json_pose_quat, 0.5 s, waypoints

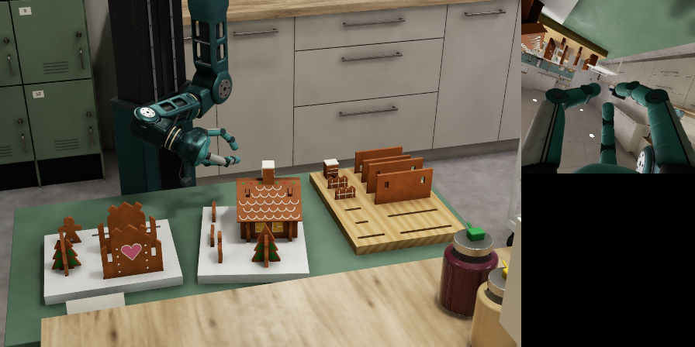R 222 -102 139, 44 78 -44, -84 53 10, 26, tips 0 -21 153, 19 11 153, -19 11 152. Base. Camera 1236 -1546 1030, -47 74 -47, 84 53 -1
{"arm": {"position": [0.222, -0.102, 0.139], "rotation": [0.439, -0.389, 0.755, 0.292], "gripper": 0.026, "thumb": [0.000, -0.021, 0.153], "index": [0.019, 0.011, 0.153], "middle": [-0.019, 0.011, 0.152]}, "base": [0.000, 0.000, 0.000]}

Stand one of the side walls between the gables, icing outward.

{"arm": {"position": [0.286, 0.039, 0.154], "rotation": [0.355, -0.601, 0.595, 0.400], "gripper": 0.027, "thumb": [0.000, -0.021, 0.152], "index": [0.019, 0.011, 0.152]}}
